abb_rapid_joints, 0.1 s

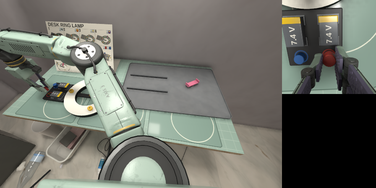R joints -25 105 -93 60 105 -95 5, 585 535 85, -1 -1 -100, -99 16 1, 20. Torso joints 585. Base. Head 3 52. Camera 231 4 508, 62 3 -79, 5 -100 0
MoveAbsJ [-25.4,104.9,-93.4,59.9,105.2,-94.9,4.6], vmax, fine, tool0;
g_MoveTo 19.8;
Set_torso [585.2];
Set_base [0.0,0.0,0.0];
Set_head [2.7,52.0];

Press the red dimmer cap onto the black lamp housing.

MoveAbsJ [-27.8,104.4,-93.6,56.4,104.1,-94.9,3.5], vmax, fine, tool0;
g_MoveTo 9.8;
Set_base [0.0,-0.1,0.0];
Set_head [2.8,51.9];
